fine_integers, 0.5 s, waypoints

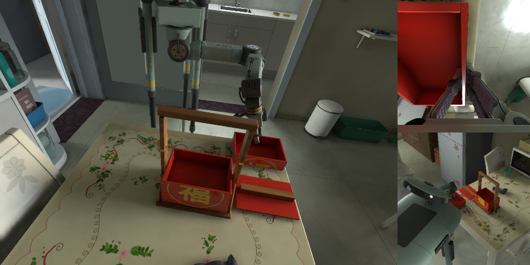R 696 259 795, 13 31 -94, -92 39 0, 6. Base. Camera 1245 -210 1346, -73 26 -63, 27 96 9
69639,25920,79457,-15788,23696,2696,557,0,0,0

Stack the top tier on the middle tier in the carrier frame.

69537,24757,86023,-15808,23684,2668,13,-4,13,0
